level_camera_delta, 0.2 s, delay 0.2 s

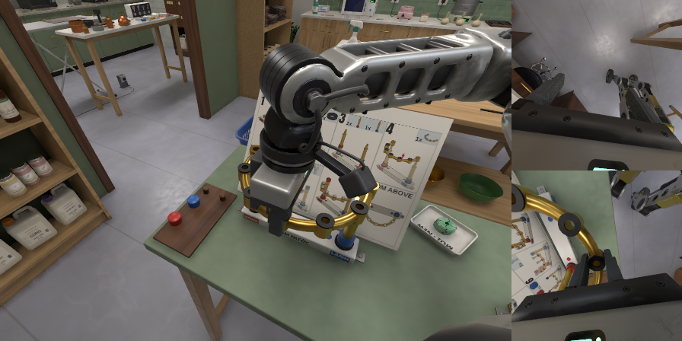R 39 295 222, 0 100 0, -46 0 -89, 27. L -536 194 17, 0 100 0, 92 0 39, 110. Base. Head -23 41. Camera 1344, 0 66 75, 100 0 0

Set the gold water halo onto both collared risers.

R500519500501500500474 L500500500 B500500500 E501500
